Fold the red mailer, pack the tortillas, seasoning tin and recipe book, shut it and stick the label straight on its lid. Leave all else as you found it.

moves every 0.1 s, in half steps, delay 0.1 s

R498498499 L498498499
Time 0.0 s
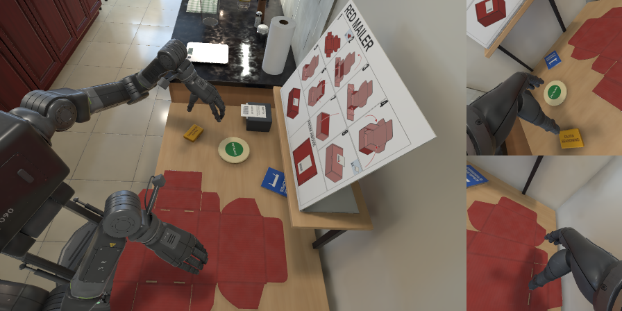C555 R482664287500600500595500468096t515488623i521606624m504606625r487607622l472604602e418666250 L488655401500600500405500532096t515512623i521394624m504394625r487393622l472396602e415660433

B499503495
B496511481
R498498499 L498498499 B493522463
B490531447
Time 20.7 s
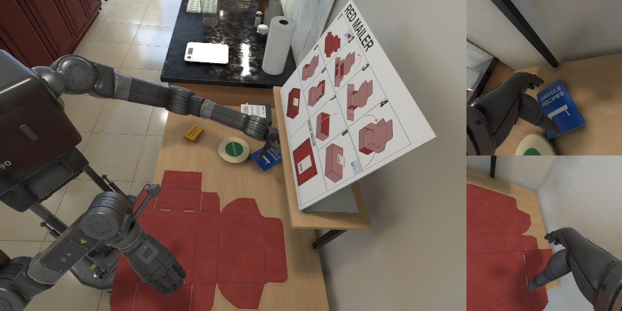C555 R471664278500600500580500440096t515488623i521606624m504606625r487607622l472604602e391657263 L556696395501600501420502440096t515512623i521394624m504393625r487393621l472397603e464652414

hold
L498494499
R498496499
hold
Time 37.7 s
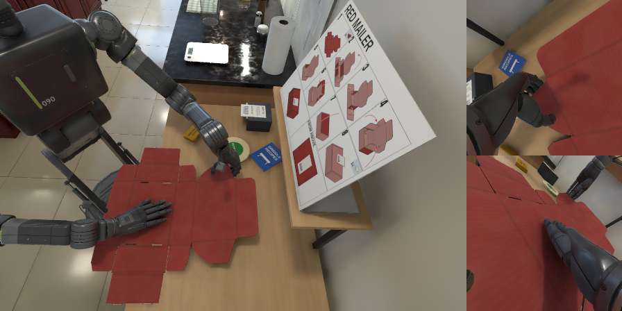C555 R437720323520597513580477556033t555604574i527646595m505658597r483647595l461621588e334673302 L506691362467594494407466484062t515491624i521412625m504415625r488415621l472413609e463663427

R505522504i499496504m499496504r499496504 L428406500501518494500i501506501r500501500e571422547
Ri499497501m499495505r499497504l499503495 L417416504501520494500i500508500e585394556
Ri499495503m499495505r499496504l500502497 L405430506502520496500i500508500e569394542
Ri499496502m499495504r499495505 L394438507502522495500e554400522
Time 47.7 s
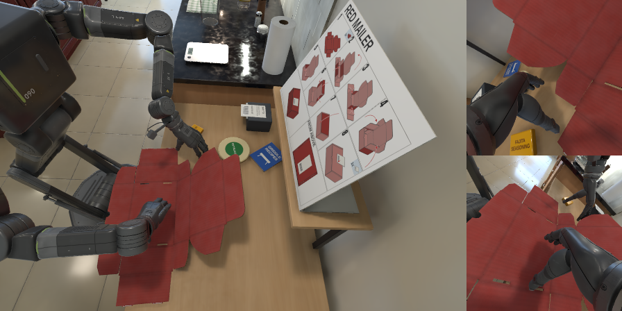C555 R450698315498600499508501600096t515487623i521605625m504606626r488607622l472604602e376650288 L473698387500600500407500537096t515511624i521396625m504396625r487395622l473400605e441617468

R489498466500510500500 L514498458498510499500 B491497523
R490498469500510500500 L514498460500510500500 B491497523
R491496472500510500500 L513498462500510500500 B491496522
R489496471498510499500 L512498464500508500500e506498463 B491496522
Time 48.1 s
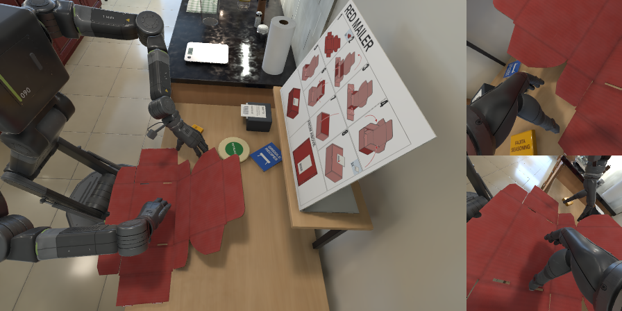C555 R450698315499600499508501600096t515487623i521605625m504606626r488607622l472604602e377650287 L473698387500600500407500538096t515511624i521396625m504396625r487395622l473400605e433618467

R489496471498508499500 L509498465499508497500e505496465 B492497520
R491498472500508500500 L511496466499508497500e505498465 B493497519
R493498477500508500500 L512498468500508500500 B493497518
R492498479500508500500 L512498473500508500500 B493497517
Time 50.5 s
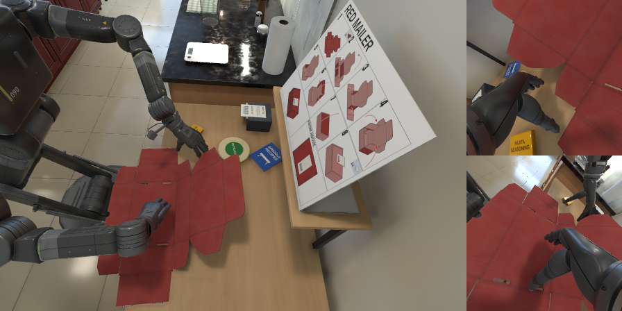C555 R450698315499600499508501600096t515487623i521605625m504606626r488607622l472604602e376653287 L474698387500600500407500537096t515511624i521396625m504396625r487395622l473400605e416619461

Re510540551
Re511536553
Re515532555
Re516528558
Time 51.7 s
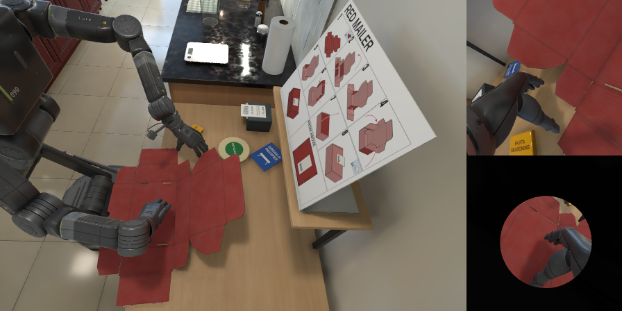C555 R450700315500600499504502600096t515488623i521605624m504606626r488606622l472604602e381666308 L474698387500600500407500537096t515511624i521396625m504396625r487395622l473400605e416619460

R499548502501492498500
R499538502r500499500
R496532500497498501500r500499500 L496500500
R495532502 L479508493500494500500
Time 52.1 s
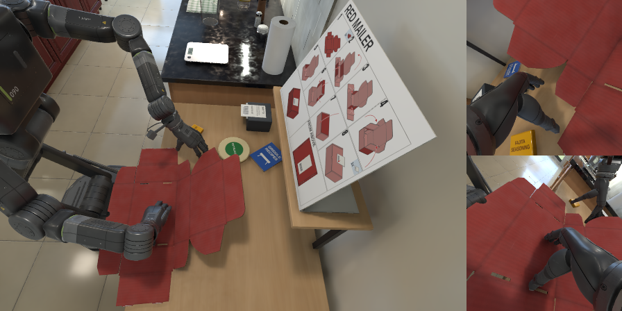C555 R451706315501600501498499600096t515488623i521605624m505607624r488607622l472604602e381665306 L473698387500600500407500537096t515511624i521396625m504396625r487395622l473400605e416619460

Rt501500500m499499502 L457514483500490500500
Rm499499503 L427514478499488497500
Rt501501501m498499503 L407510478497488492500e496516509
R495528502 L394504483496494485500e495518515
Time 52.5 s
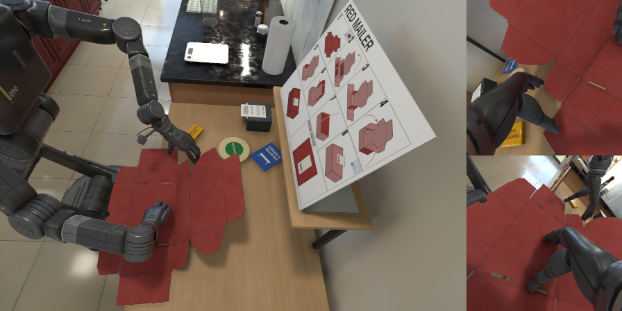C555 R451706315502600502498498600096t515487622i521606624m505607623r488607622l472604602e381665306 L463700383501600500405502531096t515511624i521396625m504396625r487395622l473400605e416621460

Rt500502501m498499503 L392498482494502480500e494520519
L411492478493516481500e495516515
Rm498499504 L441482469493530486500i501502501e499500508
Rt501503501 L487472457497536492500e505480494
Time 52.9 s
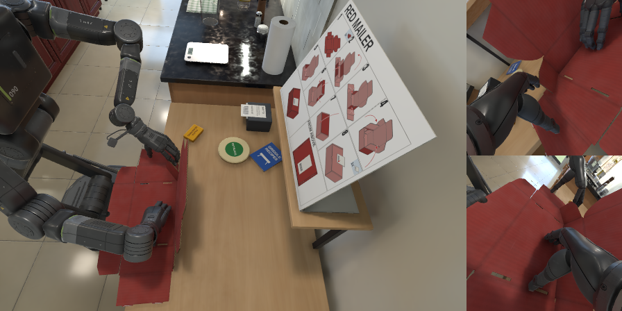C555 R451706315502600503497497600096t515487623i521606624m504607624r488607622l472604602e381665306 L445699379514599494407515534096t515511624i521396625m504396625r487395622l473400605e415625463

L518466440499534497500e511466472
Rm498498503 L534482419500512500500i501500500e509484432
L531502407500490500500e501512400
L522520413500480500500
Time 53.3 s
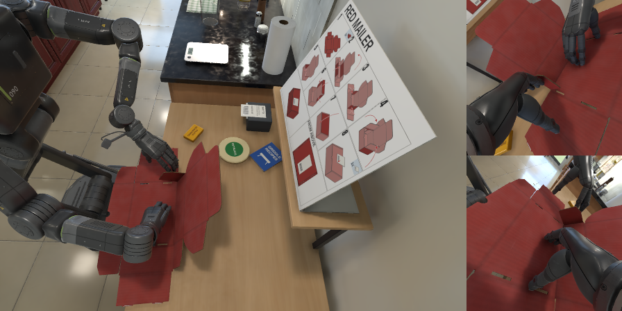C555 R451706315502600503497497600096t515487623i521606624m504607625r488607622l472604602e381665306 L448695366516598492414518548096t515511624i521398625m504396625r487395622l473400605e416621458

Rt501503501 L520528432500480500500e483548420
L519530458500484500500i501498499e481554450
Rm498497502 L517526477500490500500e479556473
L505502509500500500500e491534516
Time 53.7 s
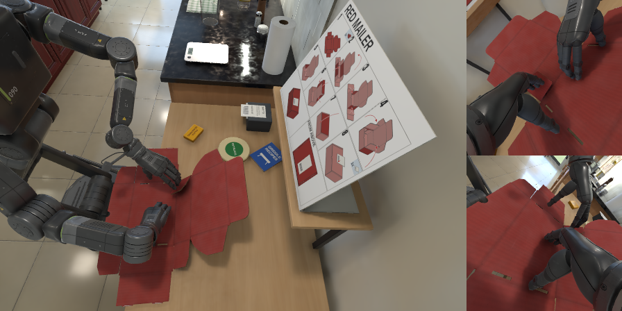C555 R451706315502600503497497600096t515488623i521606624m504607626r488607622l472604602e381665306 L451700354516598494409517537096t515511624i521396625m504396625r487395622l473400605e414629442

Rm498497502 L490474537498512499500
R498530505489502504500 L478456573498522499500
Rt502503501m498496502 L470452592500528500500i499500500
L460466583501522503500e505464601
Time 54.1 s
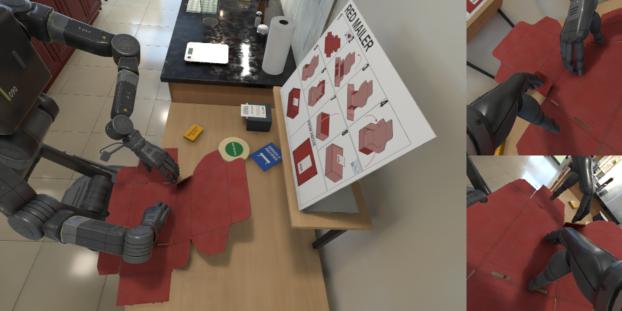C555 R451706315502600503497497600096t515488623i521606624m504607625r488607622l472604602e381665306 L449696360517598492412518543096t515511624i522396624m504396625r487395622l473400605e414631451

L452478557500512500500t500501500i499499500m500499500r500499500l499496498e499478570
R497530503m497497502 L448486518495504496500e496500533
L450484489491502487500t500501500i500499500m500498500r500498500l499496498e494518504
L439482466486502478500t500501500e492536483
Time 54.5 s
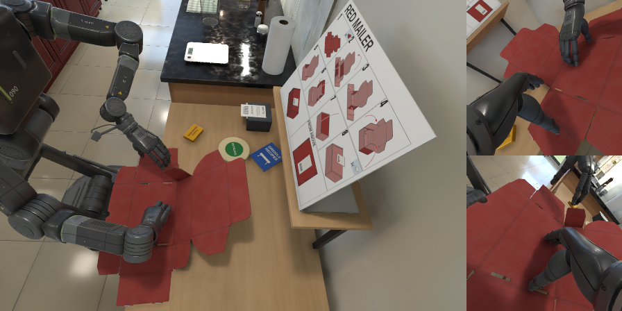C555 R451706315502600503497497600096t515487623i521606624m504606625r488607622l472604602e381665306 L439690371518598489417521551096t515512623i521395624m504395625r487394622l472397603e414627466

L428482456483500470500e489550466
Rt502504502 L418490452482496468500e483566451
L422500454483492466500e475574438
Rt502505502 L423514456483488466500e466580425
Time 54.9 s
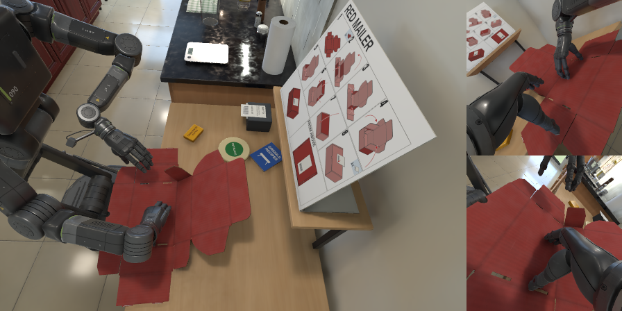C555 R451706315502600503497497600096t515487623i521606624m504607625r488607622l472604602e381665306 L425687362537590479423543547096t515512623i521394624m504394625r487393622l472396602e411636460

L429522459482484468500
Rm497497503 L430528460482482468500e437594426
L434530461484482468500e417604436
L439540464484482468500e401604447
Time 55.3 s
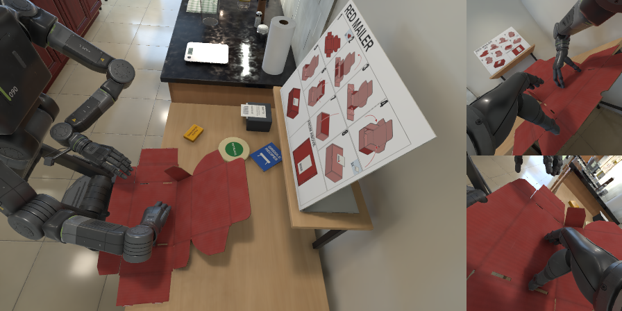C555 R451706315502600503497497600096t515488623i521606624m504607625r488607622l472604602e381665306 L411691353559576474431565533096t515512623i521394624m504394625r487393622l472396602e403653446

Rm497496503 L454548466485482469500e394592452
L489560475488484473500e403574467
L523566482492484479500e418554478
L547548493495488487500e447534491
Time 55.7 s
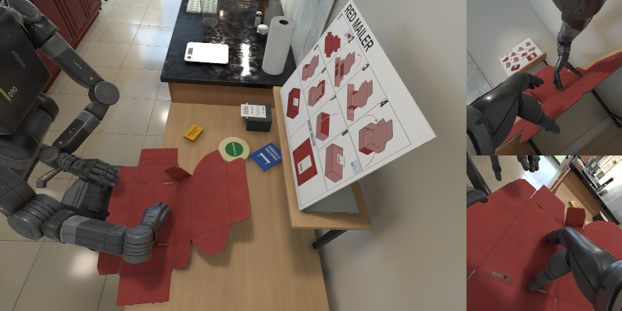C555 R451706315502600503497497600096t515488623i521606624m504607625r488607622l472604602e381665306 L405700347576561476442580519096t515512623i521394624m504394625r487393622l472396602e384671436

L549516498498492495500e471518500
L534480502498494499500e486510511
Rm498495502 L521458503499494502500e485510513
L523438504501494503500e485512513
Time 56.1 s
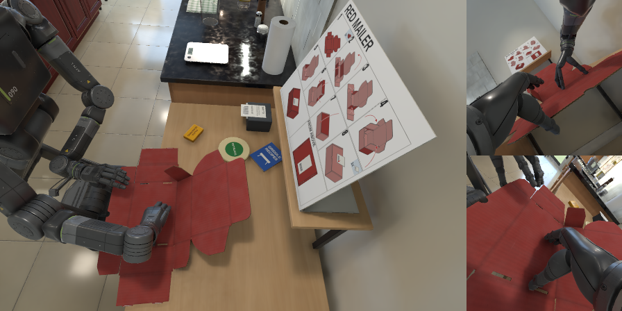C555 R451706315502600503497497600096t515488623i521606624m504607625r488607622l472604602e381665306 L412702347580557480445582514096t515513623i521394624m504394625r487393622l472396602e376676435

L536424503502492505500e484512510
Rt503505501 L557422506502490514500t499496501e491506505
L572428506504490521500t499493503
L588446505504494526500t500490504
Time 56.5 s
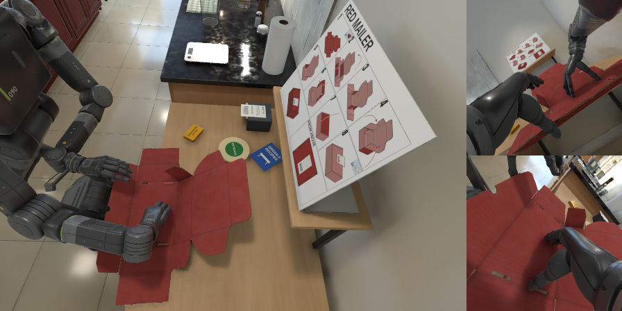C555 R451706315503600503497497600096t515488623i521606624m502607625r488607622l472604602e381665306 L419689348576563485438578512096t515519620i521394624m504394625r487393622l472396602e373678437

L595464503504498526500t500489504e553468495
Rm500494503 L597490504505500524500t500490503e570454501
L594510505504500520500t500490503e575448503
Rt502506502 L572528506503500512500t500489503e549464504
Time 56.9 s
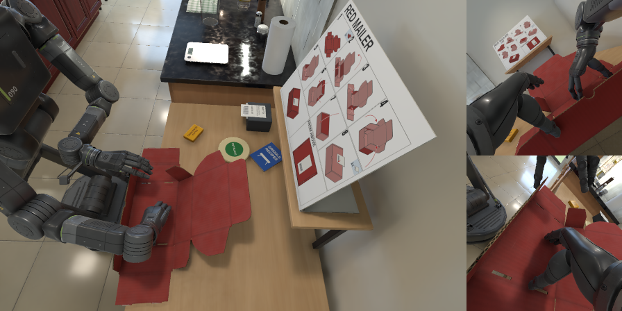C555 R451706315503600503498497600096t515488623i521606624m503607625r488607622l472604602e381665306 L435684349565575489426566513096t515516622i521394624m504394625r487393622l472396602e381673437

Rt502506502 L546538505t500489503e521484503
Rt502507502 L523530504t500489503
Rm500493503
Rt502507502
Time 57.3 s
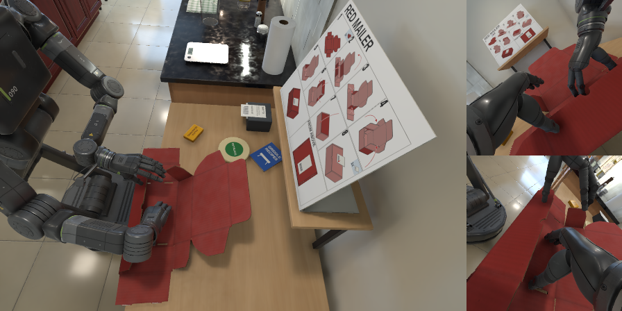C555 R451706315503600503498497600096t516488623i521606624m503608625r488607622l472604602e381665306 L442689349562578489423563514096t515510623i521394624m504394625r487393622l472396602e387668437

Rt502507502 Lt501495502
Rt502508502
Rt502507501m501492503 Lt501496501
Rt502506501
Rt501505501 Lt501497501
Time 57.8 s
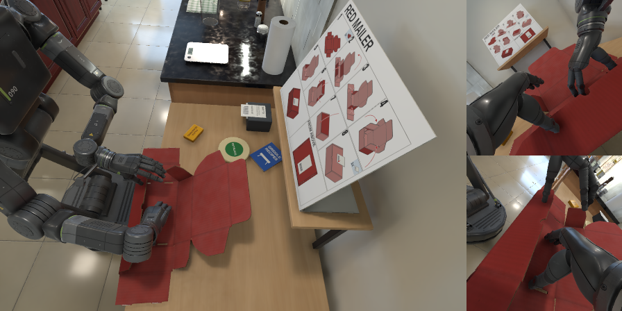C555 R451706315503600503498497600096t516489623i521606624m503608625r488607622l472604602e381665306 L442689349561578489423562514096t515510624i521394624m504394625r487393622l472396602e387668437

Rt501503500 Lt501497501
Rm501491503 Lt501498501
hold
Rt501504501 Lt501499500
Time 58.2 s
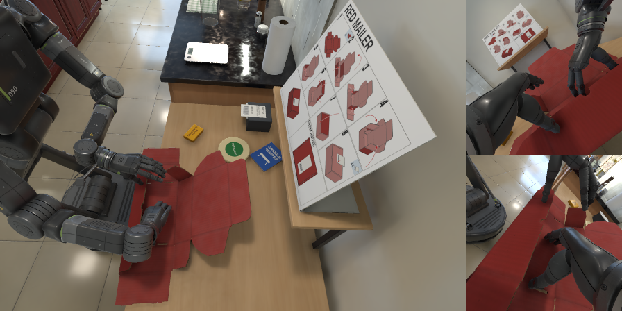C555 R451706315503600502498498600096t516489622i521606624m504608625r488607622l472604602e381665306 L442689349561578489423562514096t515510624i521394624m504394625r487393622l472396602e387668437

Rt500503501
Rm501490503 Lt501499500
Lt501500500
hold
hold
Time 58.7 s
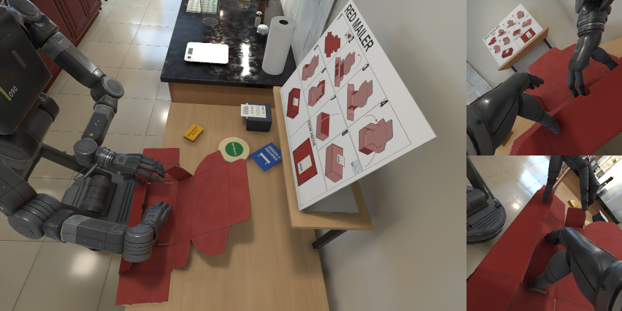C555 R451706315503600503498497600096t516488622i521606624m504607625r488607622l472604602e381665306 L443689349562578489423563514096t515511623i521394624m504394625r487393622l472396602e387668437

Rt500504501 Lt501501500
hold
Rt499504501
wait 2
Lt501501499
hold
Rm501490504 Lt503501499
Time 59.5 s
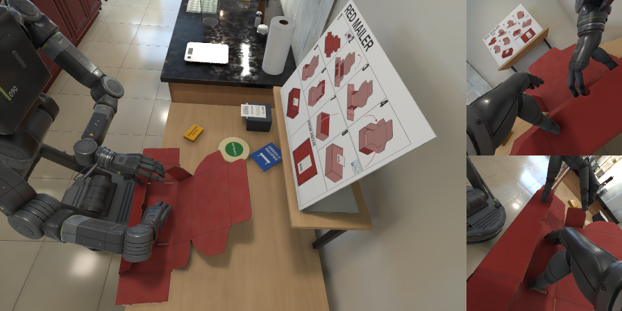C555 R451706315503600503498497600096t516488623i521606624m504607625r488607622l472604602e381665306 L443689349562578489423563514096t515512623i521394624m504394625r487393622l472396602e387668437

Lt501501500
Lt502501500
Rt499504500 Lt499500500
Rm501490503 Lt501500500
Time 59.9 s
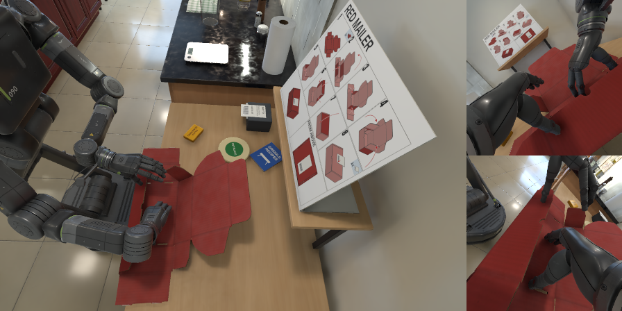C555 R451706315503600503498497600096t516489623i521606624m504607626r488607622l472604602e381665306 L443689349562578489423563514096t516513622i521394624m504394625r487393622l472396602e387668437

hold
Rt499504501 Lt502500500
Lt504500500
hold
Rm501490502
Lt502499500
L501502503t502498501
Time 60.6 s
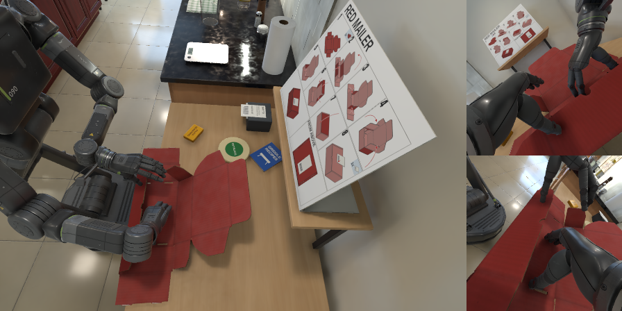C555 R451706315503600503498497600096t515489622i521606624m504606626r488607622l472604602e381665306 L443689349562578489423563514096t518513622i521394624m504394625r487393622l472396602e387668437

Rt498505501 L488486508499502497500
L470470517499502493500t502497501
L444466536497502488500t501496501
L429478556498502486500e485522557
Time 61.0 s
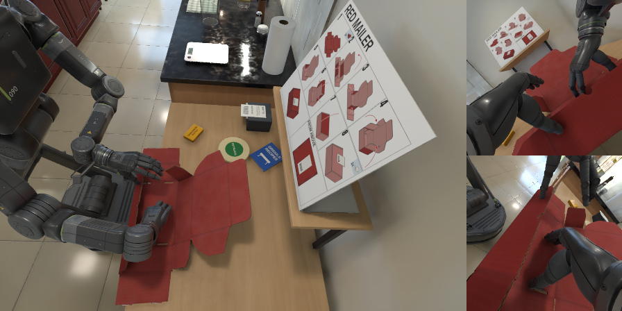C555 R451706315503600502498498600096t515489622i521606624m504607625r488607622l472604602e381665306 L440686350563577488425564514096t521513623i521394624m504394625r487393622l472396602e387669439

Rt498504501 L428500568498504490500t499496501e482522569
L443518564501506498500e484516570
L465534552504510515500t495501500e489508563
Rm501490503 L492536538506512525500t495503500e499496555
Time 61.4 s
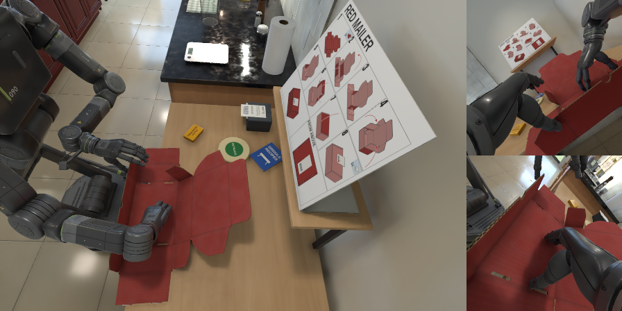C555 R451706315503600502498498600096t515489622i521606624m504606625r488607622l472604602e381665306 L426684362567572486429569515096t521509624i521394624m504394625r487393622l472396602e384673451

L533524530506510525500t495503499e515484544
L565508521504506515500e527476532
Rt498504501 L589500507t499500500e534472513
L592500487e534474489
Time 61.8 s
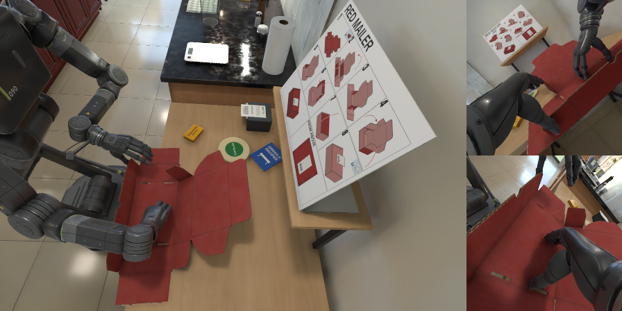C555 R451706316503600503499498600096t515489623i521606624m504606625r488607622l472604602e381665306 L429689368556581484422558522096t515513623i521394624m504394625r487393622l472396602e386670460

L579494457e529478456
Rm501491504 L555488431498500504500e522484431
L526488422495498511500e514488421
L506496428493494521500t501497501e514484425
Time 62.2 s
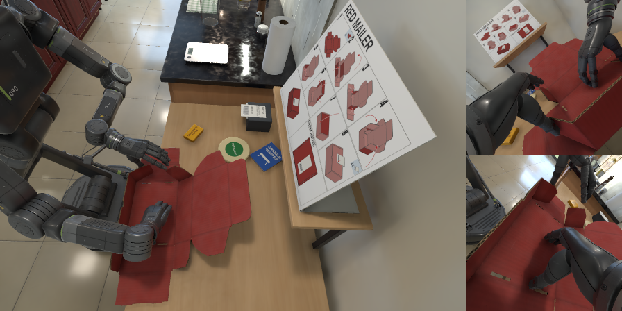C555 R451706316503600503498497600096t515489623i521606624m504606625r488607622l472604602e381665306 L444688361555582484421557522096t514514622i521394624m504394625r487393622l472396602e392666454

L499508440490490531500t502498501e514478434
L497518453488488532500e513476447
L493524466489490530500e503488460
L491524476490492522500e493500473
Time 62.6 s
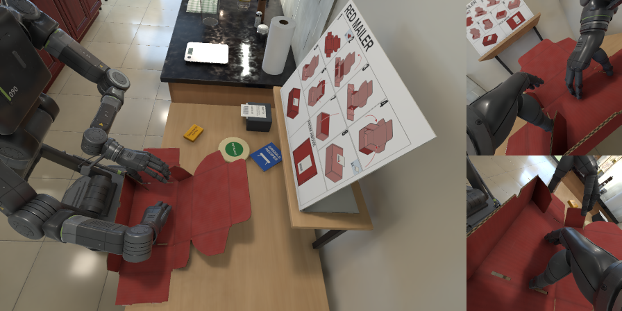C555 R451706315503600503499497600096t515490623i521606624m504607626r488607622l472604602e381665306 L444689349541590482411543515096t514512623i521394624m504394625r487393622l472396602e395662440

Rt498503500 L487522481493494515500t502500500
Rm500490502 L487516485t502501500
L501498503502502496500t502501500
L518480523507506485500
